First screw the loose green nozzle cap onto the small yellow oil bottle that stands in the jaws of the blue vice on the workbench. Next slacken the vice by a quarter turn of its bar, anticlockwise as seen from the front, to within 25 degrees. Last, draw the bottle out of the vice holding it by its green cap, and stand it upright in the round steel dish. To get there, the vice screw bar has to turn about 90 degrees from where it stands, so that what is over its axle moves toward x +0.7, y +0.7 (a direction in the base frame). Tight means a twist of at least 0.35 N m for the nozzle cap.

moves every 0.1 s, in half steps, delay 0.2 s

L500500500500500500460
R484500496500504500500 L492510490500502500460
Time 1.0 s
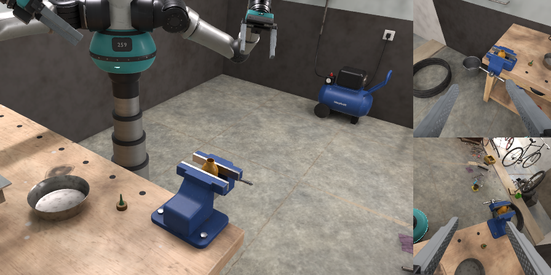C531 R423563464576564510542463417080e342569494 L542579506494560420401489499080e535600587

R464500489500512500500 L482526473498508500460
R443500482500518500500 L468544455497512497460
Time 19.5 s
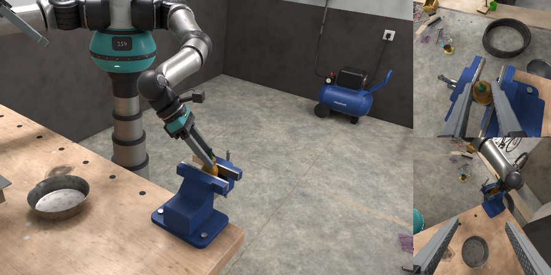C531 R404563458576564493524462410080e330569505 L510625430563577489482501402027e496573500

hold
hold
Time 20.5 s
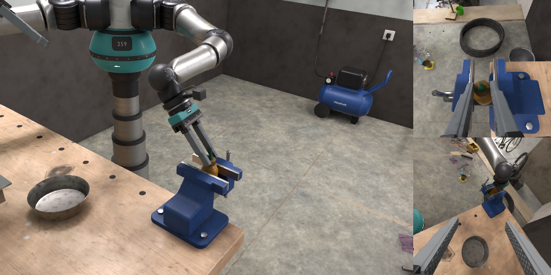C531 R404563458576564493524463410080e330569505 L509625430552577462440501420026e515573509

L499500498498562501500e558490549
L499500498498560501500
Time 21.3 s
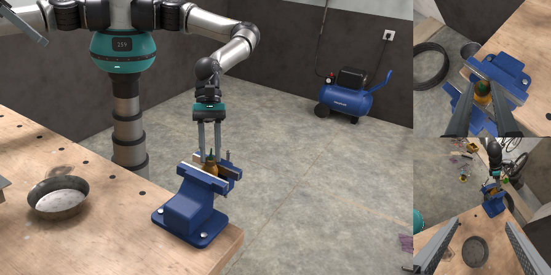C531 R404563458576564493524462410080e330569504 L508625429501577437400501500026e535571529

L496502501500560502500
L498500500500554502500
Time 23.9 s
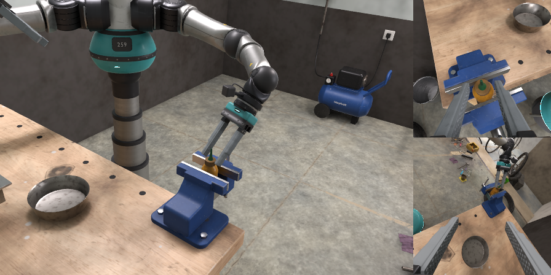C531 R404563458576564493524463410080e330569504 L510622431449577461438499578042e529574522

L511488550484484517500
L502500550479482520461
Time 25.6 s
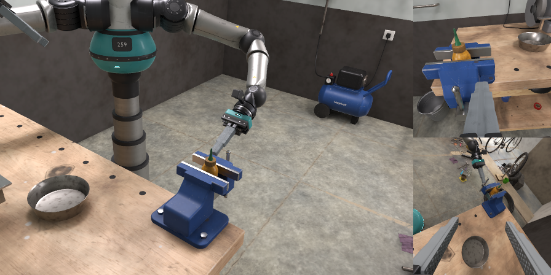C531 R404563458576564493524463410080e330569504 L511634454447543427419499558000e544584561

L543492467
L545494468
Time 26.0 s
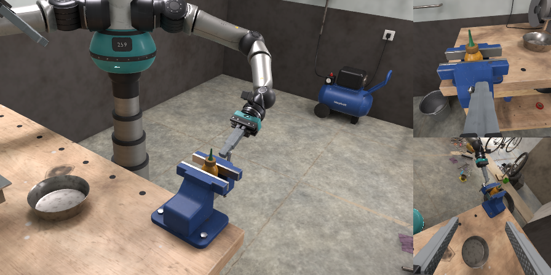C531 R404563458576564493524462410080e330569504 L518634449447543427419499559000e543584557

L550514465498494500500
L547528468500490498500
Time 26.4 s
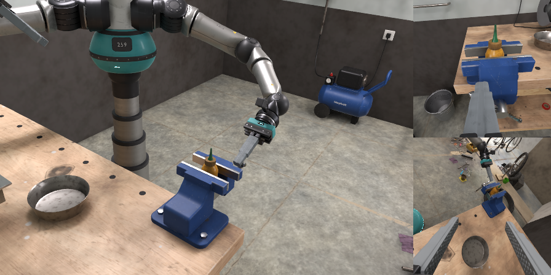C531 R404563458576564493524462410080e330569504 L527636442448543426418499557000e540588549

L526544479513466491500
L519548482514464491500
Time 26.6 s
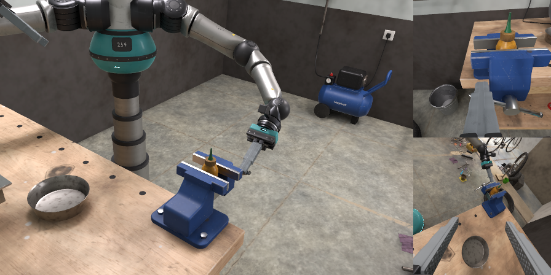C531 R404563458576564493524462410080e330569504 L531642439457547423412499548000e539590546

L510554492514464495500
L504552501509466498500
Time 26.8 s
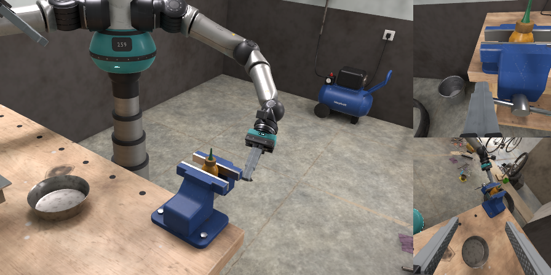C531 R404563458576564493524462410080e330569504 L534647437470553421407500536000e539589545

L496554509502476499500
L488556518498488500500
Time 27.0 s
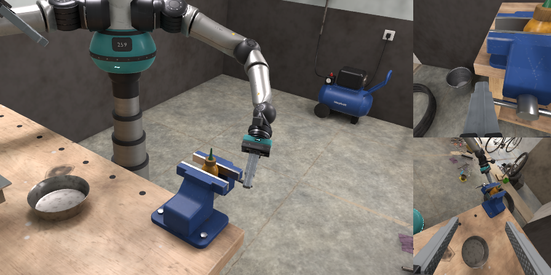C531 R404563458576564493524463410080e330569504 L534652436481555419403500523000e539588545

L479556526
L472552530501500502500
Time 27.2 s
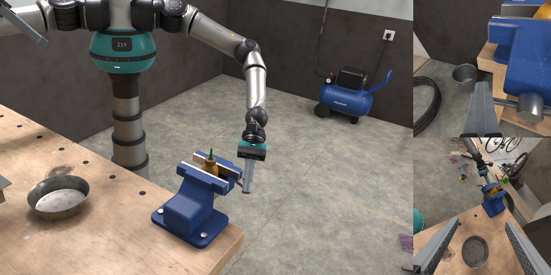C531 R404563458576564493524463410080e330569504 L533657437486554417402501517000e538591545

L468542531
L470532530502502500500
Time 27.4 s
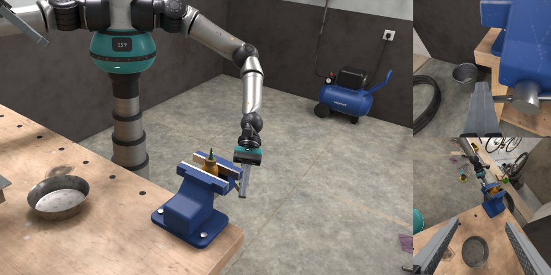C531 R404563458576564493524463410080e330569504 L531662439486553417401500517000e537594547

L483520520
L492508508500502500500
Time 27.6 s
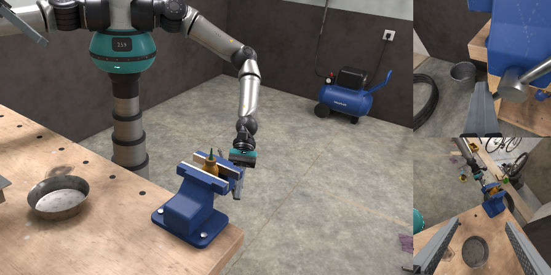C531 R404563458576564493524463410080e330569504 L528665442486554417401500517000e537596549

hold
hold
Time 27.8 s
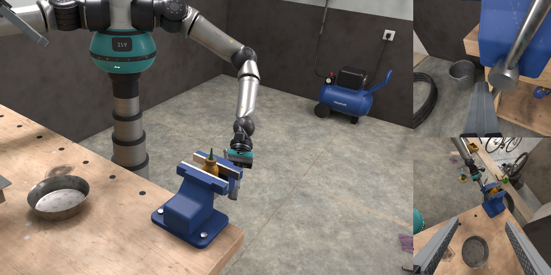C531 R404563458576564493524463410080e330569504 L527666443485554417402500517000e537596550

hold
hold
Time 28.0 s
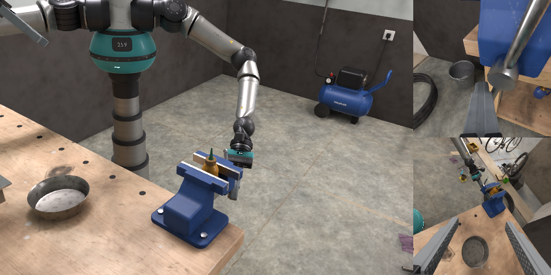C531 R404563458576564493524463410080e330569504 L527666443485554417402500518000e537597550

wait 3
L518492511
L538480520
L552456525502504499500
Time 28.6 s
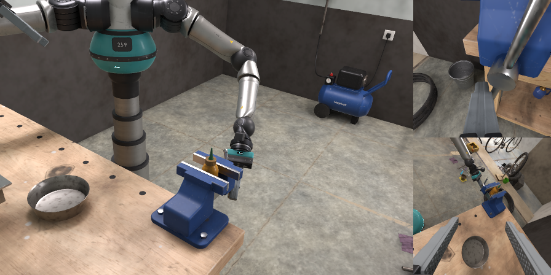C531 R404563458576564493524463410080e331569504 L527666443485554417402500518000e537596551

L544434521505510497500
L525412508509514498500
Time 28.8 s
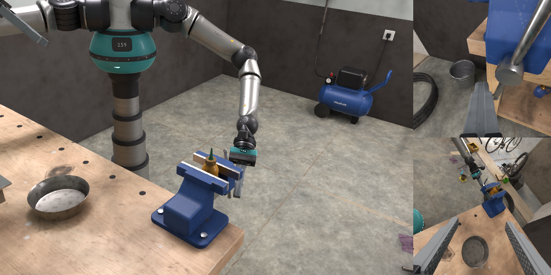C531 R404563458576564493524463410080e330569504 L532663446485554417402500518000e540593554

L502402499513516499500
L495396495513516497500
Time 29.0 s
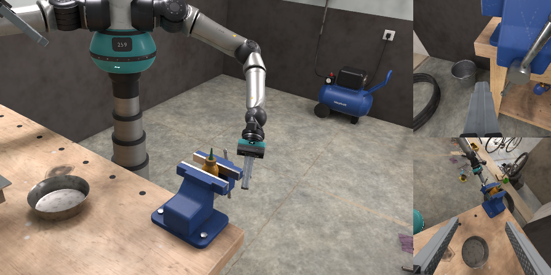C531 R404563458576564493524463410080e330569504 L536655448482556419403500522000e543586555

L491398494514516495540
L480404489514514495540
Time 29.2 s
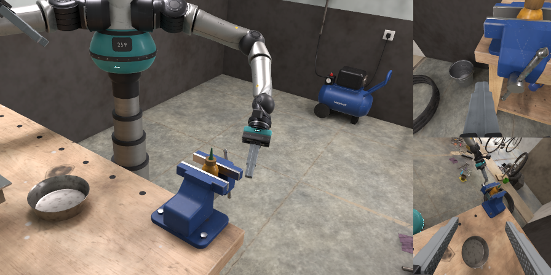C531 R404563458576564493524463410080e330569504 L536643447477560423404500528000e544578555

L465414483515510497540
L444442476515494497537
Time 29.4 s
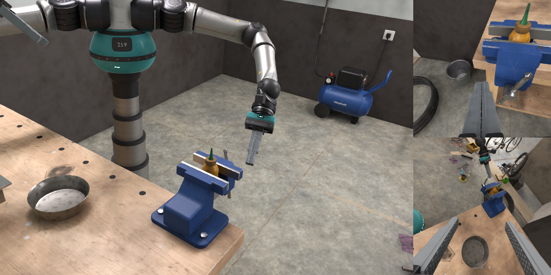C531 R404563458576564493524463410080e330569504 L535632447474564428406500534009e545573554

L427470472515478497500
L417484468513472497500
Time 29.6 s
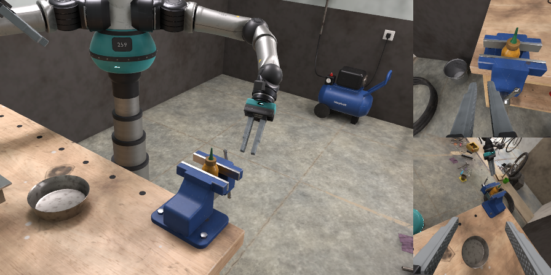C531 R404563458576564493524463410080e330569504 L532625445473567431407500536022e545572553

L420488466511472497500
L433492471509476498500
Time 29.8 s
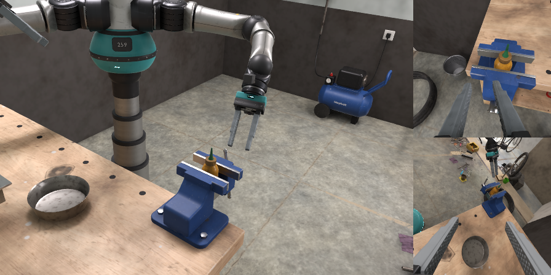C531 R404563458576564493524463410080e330569504 L524622442479572433404499529040e544569549

L449494479507482498500
L472496489504488499500
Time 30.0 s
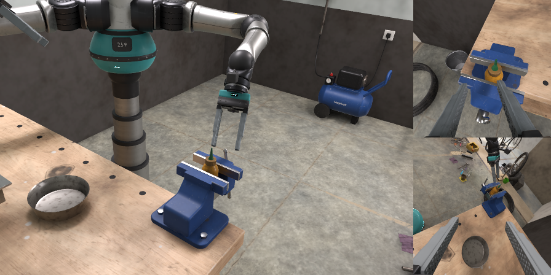C531 R404563458576564493524463410080e331569504 L516620438487575435402500519050e542568542

hold
hold
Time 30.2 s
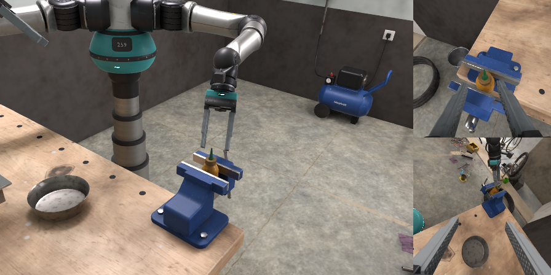C531 R404563458576564493524463410080e331569504 L509619436493577436401500511050e539567536

hold
hold
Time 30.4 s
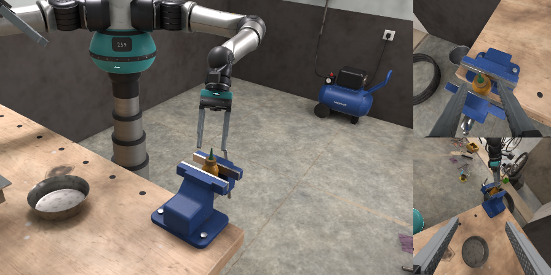C531 R404563458576564493524463410080e330569504 L508619435494577436400500510050e539567536

hold
L502502500
hold
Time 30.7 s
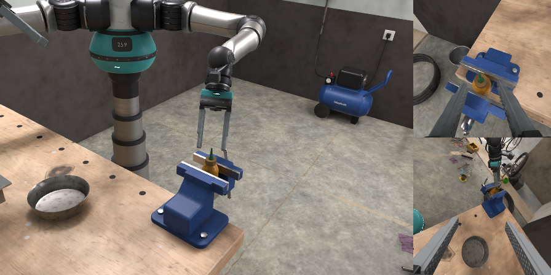C531 R404563458576564493524463410080e330569504 L509619435494577436400500510050e539567536

hold
hold
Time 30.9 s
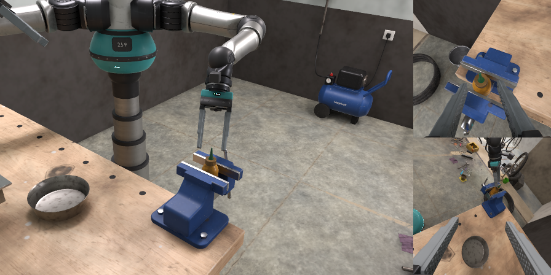C531 R404563458576564493524463410080e330569504 L509619435494577436400500510050e539567536

L499514487500500500496
L500526475
L499530471
